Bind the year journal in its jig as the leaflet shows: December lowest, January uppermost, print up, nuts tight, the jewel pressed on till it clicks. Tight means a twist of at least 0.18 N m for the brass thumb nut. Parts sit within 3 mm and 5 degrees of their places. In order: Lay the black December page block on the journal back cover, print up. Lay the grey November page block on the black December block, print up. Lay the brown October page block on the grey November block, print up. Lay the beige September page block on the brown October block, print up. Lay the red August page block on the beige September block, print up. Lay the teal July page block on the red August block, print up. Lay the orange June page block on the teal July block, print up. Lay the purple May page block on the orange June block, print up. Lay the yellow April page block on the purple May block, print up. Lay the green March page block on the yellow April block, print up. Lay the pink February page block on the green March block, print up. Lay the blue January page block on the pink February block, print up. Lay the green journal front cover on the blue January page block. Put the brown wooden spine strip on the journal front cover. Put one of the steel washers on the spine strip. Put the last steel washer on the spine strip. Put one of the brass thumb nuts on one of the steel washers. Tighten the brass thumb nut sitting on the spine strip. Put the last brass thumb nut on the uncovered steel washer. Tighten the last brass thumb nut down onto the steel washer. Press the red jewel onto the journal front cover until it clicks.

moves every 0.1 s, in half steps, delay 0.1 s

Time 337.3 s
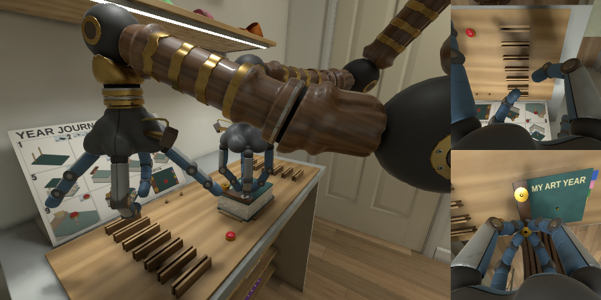C517 R512561380500600500600500502018t500481678i519500678m500519678r481500678e605490427 L458549340500600499511499401038t500529663i646500658m500471663r354500657e551508302

R501502502498478501500e490482519
R503504501498492501500e489482517
R503506501500498500500e490484515
R504510498e490488510
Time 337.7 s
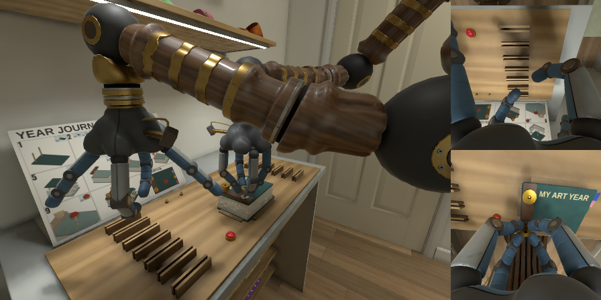C517 R512562381500600500598500521018t500481678i519500678m500519678r481500678e603486432 L458549340500600499511499401038t500529663i646500658m500471663r354500657e551508302

R503510501e492492506
R503508501
Rt500512494i484500491m500484492
hold
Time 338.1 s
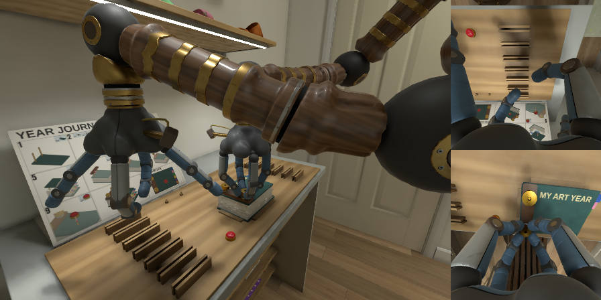C517 R512564381500600500598500521018t500481678i519500678m500519678r481500678e601484433 L458549340500600499511499401038t500529663i646500658m500471663r354500657e551508302

hold
R502502499500516500500
R502502499500536500500
R502500499500568500500
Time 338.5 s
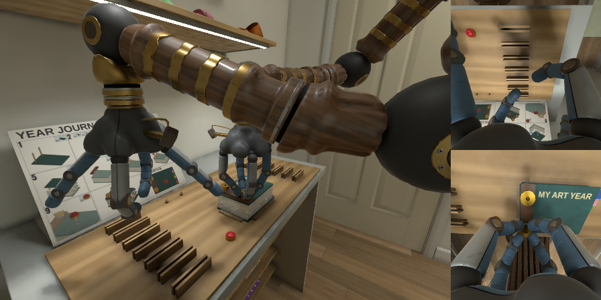C517 R512564381500600500599500513018t500481678i519500678m500519679r481501678e602485432 L458549340500600499511499401038t500529663i646500658m500471663r354500657e551508302

R502500499500596500500
R502500499500610500500
R504502498503612501500
R504502498503612501500
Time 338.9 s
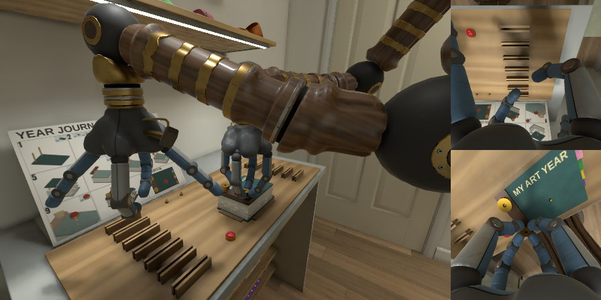C517 R512564381501600499583499445018t500482678i519500678m500520679r481501678e607492423 L458549340500600499511499401038t500529663i646500658m500471663r354500657e551508302

R502500499502614499500
R502500499500614500500
R502502499503612501500
R502502499503610501500
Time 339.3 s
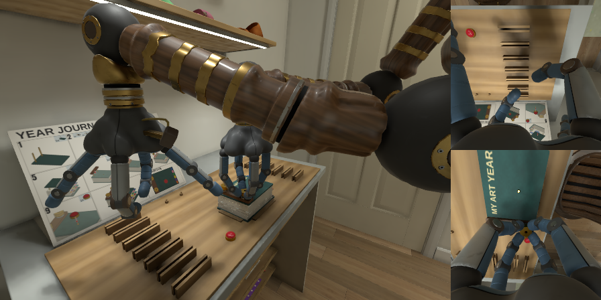C517 R512564381500600499513499401018t500481678i519499678m501519679r481501678e612500410 L458549340500600499511499401038t500529663i646500658m500471663r354500657e551508302

R502500499500608500500
R502500499500606500500
R502502499502602499500
R502500499503602501500
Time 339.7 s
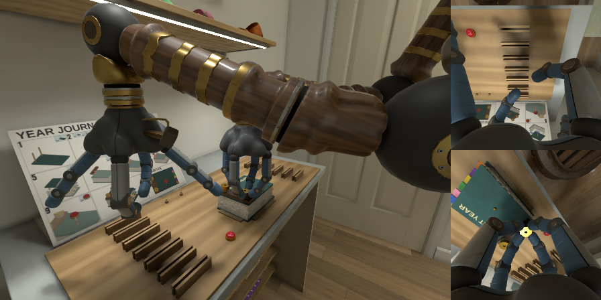C517 R512564381501600499438500422018t500481679i519499678m501519679r481501678e614504400 L458549340500600499511499401038t500529663i646500658m500471663r354500657e551508302

R502500499501602502500t500512493i484502491m498484491r515497491
R502502499500602500500
R502502499500602500500
R503500501502600499500e499502489
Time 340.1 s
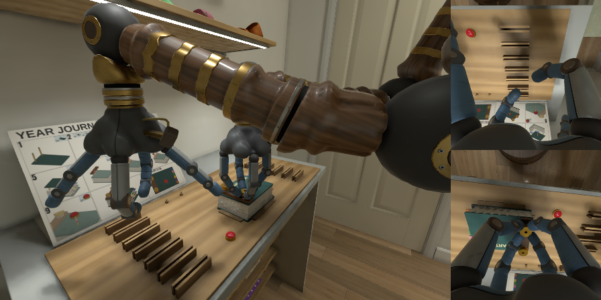C517 R512564381501600499401501488018t500481678i519500678m500519679r481500678e615505394 L458549340500600499511499401038t500529663i646500658m500471663r354500657e551508302

R503500501502598499500
R503500501501598502500
R503500501501598502500
R503500501500598500500
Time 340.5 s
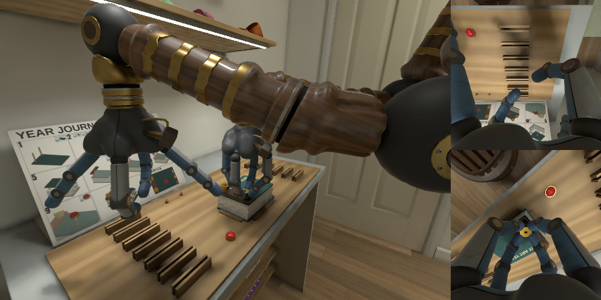C517 R512564381500600500419500559018t500481678i519500678m500519679r481500678e615506391 L458549340500600499511499401038t500529663i646500658m500471663r354500657e551508302

R503500501500596500500
R503500501500596500500
R503500501500596500500
R503500501503596501500
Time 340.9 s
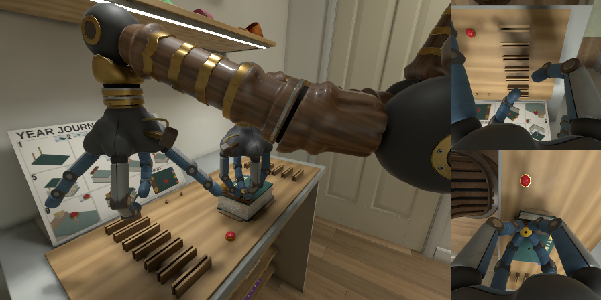C517 R512564381501600499480501598018t500481678i519500678m500519679r481500678e615507388 L458549340500600499511499401038t500529663i646500658m500471663r354500657e551508302

R503500501503596501500
R503500501500596500500
R503500501500594500500
R503500501500564500500i484500491r516499491
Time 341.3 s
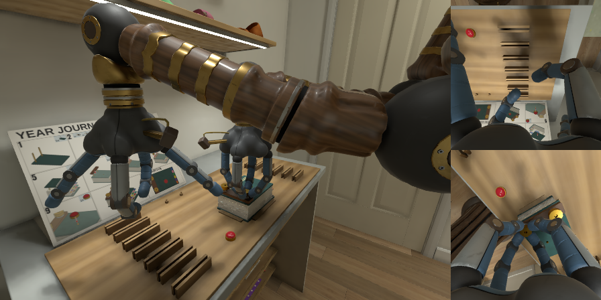C517 R512564381501600500551500586018t500481678i519500678m500519679r481500678e615507385 L458549340500600499511499401038t500529663i646500658m500471663r354500657e551508302

hold
R504500498501504502500
hold
hold
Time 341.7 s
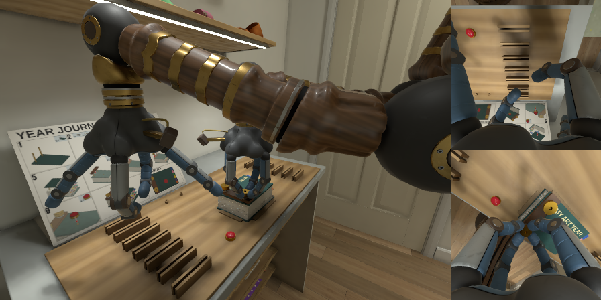C517 R512564381500600500567500574018t500481678i519500678m500519679r481500678e615507384 L458549340500600499511499401038t500529663i646500658m500471663r354500657e551508302

R503500501500496500500t500510494i486500492m499486492r513499493
R503500501500494500500t500504498i494500497m500494497r506500497e495496512
R503500501500490500500t500499500i501500500m500501500r499500500e495496512
R503500501500478500500t500499500i501500500m500501500
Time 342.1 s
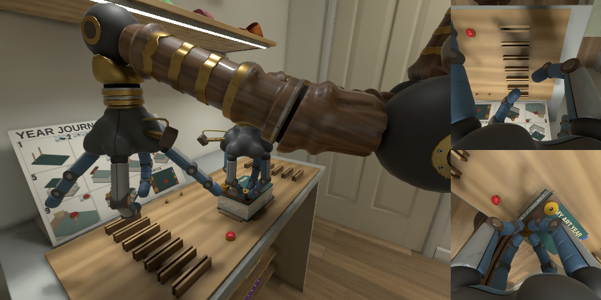C517 R512564381500600500564500577019t500481678i519500678m500520679r480500678e615507385 L458549340500600499511499401038t500529663i646500658m500471663r354500657e551508302

R503500501500448500500t500499500i502500500m500501500r499500500
R503500501500418500500t500498500i502500500m500502500r498500500
R502500499500404500500t500497500i503499500m501503500r497501500
R503500501500402500500r497501499
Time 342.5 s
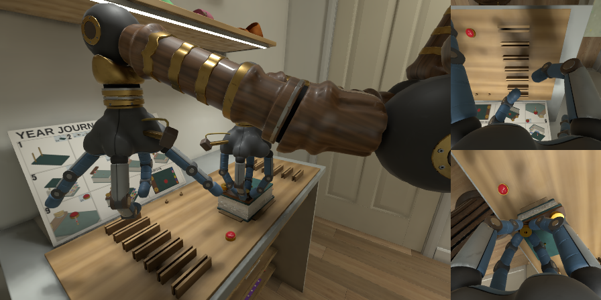C517 R512564381500600500523500597025t500478679i522500679m499522679r477500678e615507386 L458549340500600499511499401038t500529663i646500658m500471663r354500657e551508302

R503498501500402500500m500502500r499500500
R503496501498402501500t500499500i501500500
R502498499499400498500t500499500m500501500r500500501
R503498501500402500500i501501500r499500501
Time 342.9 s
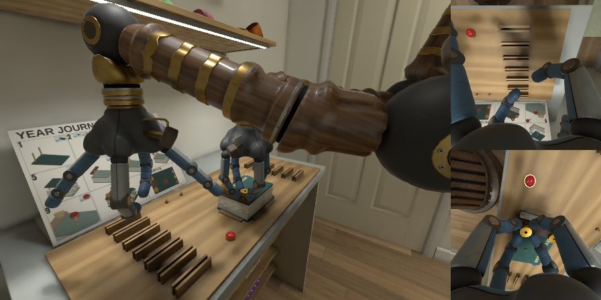C517 R512564381500600500451500587029t500476679i524499678m500525679r476500678e616507388 L458549340500600499511499401038t500529663i646500658m500471663r354500657e551508302

R503498501500402500500t500499500e493496522
R503498501500402500500
R503498501500402500500
R502500499499402498500
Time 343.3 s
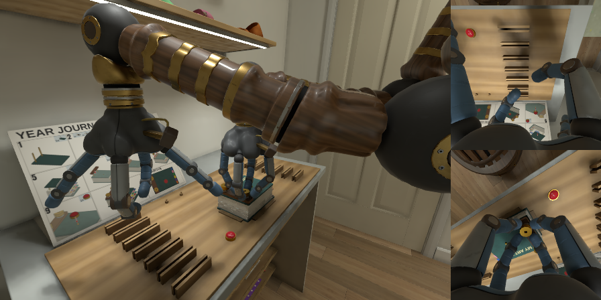C517 R512564381500600500404500529030t500475679i525500679m500525679r475500679e615506391 L458549340500600499511499401038t500529663i646500658m500471663r354500657e551508302

R503500501499402498500
R503498501500402500500
R502496499500400500500e495492528
R504498498500398500500
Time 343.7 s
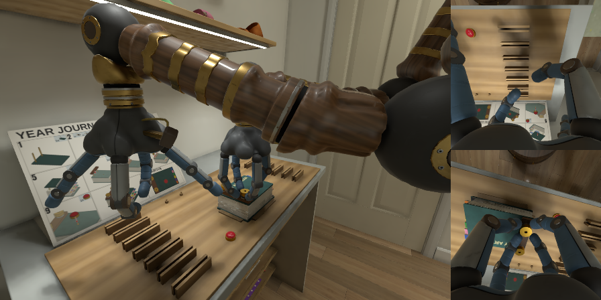C517 R512564381500600500410500456030t500475679i525500679m500525679r475500679e615505395 L458549340500600499511499401038t500529663i646500658m500471663r354500657e551508302

R504498503500398500500
R503498501497398499500
R502498499499396498500e487484543
R503498501500394500500
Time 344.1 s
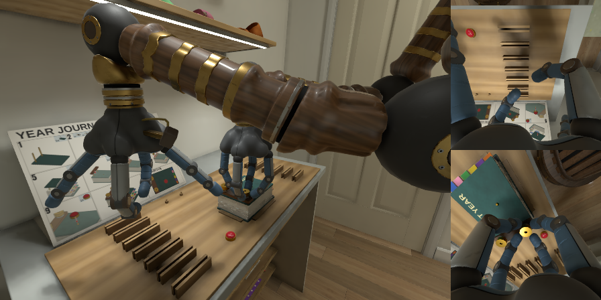C517 R512564381500600500468500405030t500475679i525500679m500525679r475500679e614504401 L458549340500600499511499401038t500529663i646500658m500471663r354500657e551508302

R503498501500394500500
R503498501498392501500
R503498501497390499500e480470560
R503498501499390498500
